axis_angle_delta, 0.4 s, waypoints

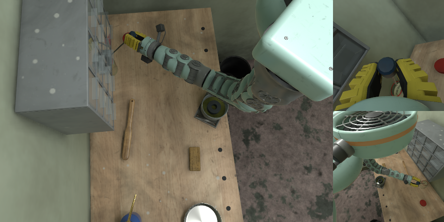R 250 -479 1120, 8 -99 -14, -79 3 -61, 23. Camera 565 -49 1980, -20 -16 -97, -64 77 1

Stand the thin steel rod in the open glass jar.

position: 4.3 -3.1 -3.4; rotation: 0.65 0.76 0.05 8.2; gripper: 0.5
